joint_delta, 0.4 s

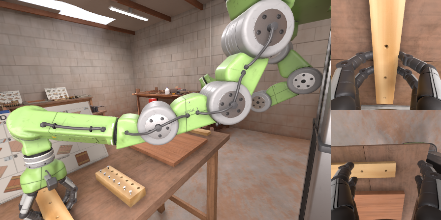R joints 5 -40 85 70 115 154 -70, 409 -225 73, 0 0 -100, -100 1 0, 126, tips 18 -74 147, 18 74 147, -18 75 146, -18 -74 147. L joints 45 25 39 35 137 123 2, 468 583 19, 0 0 -100, 0 100 0, 43, tips 19 29 146, 18 -30 146, -18 -30 146, -18 29 146. Torso joints 684. Base. Camera -12 627 364, 65 -73 -21, -75 -66 -6

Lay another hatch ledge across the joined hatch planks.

R501500500500500500500500t500500500i500499500m500500500r500500500 L488448622509416629459485t500466485i500547475m500548475r500453476 B500500500
